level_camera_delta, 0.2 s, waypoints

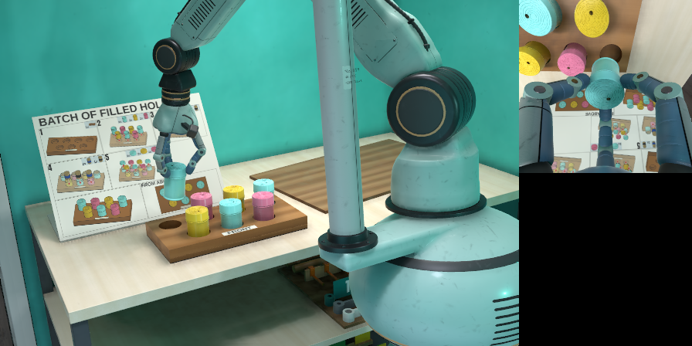R -208 435 1327, -12 99 8, -99 -12 0, 44, tips 0 -30 146, 25 14 146, -26 15 146. Base. Camera 602, -2 33 95, 100 5 0

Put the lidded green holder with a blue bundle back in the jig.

R488527494500500501485t500514495i481489491m520488491 B500500500
